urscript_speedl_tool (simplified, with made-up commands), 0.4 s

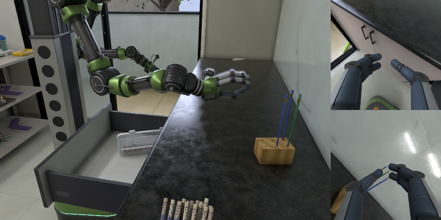R 262 288 821, 97 -18 -18, -24 -89 -40, 12, tips 0 -15 146, 12 14 147, -12 14 147. L -12 480 1533, 72 65 27, 35 0 -94, 20, tips 0 20 145, 12 -18 147, -12 -18 147. Base. Camera 727, 0 42 91, 100 1 0

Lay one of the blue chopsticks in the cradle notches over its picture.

right: speedl(in_tool([-0.038, 0.080, 0.132, -0.17, -0.32, 1.24]), a=5)
right: rq_move(230)
right: set_thumb([0.000, 0.000, 0.000])
right: set_index([0.000, 0.000, 0.000])
right: set_middle([0.000, 0.000, 0.000])
left: speedl(in_tool([0.000, 0.000, 0.000, 0.00, 0.00, 0.00]), a=5)
left: rq_move(215)
left: set_thumb([0.000, 0.000, 0.000])
left: set_index([0.000, 0.000, 0.000])
left: set_middle([0.000, 0.000, 0.000])
set_base([0.000, 0.000, 0.000])
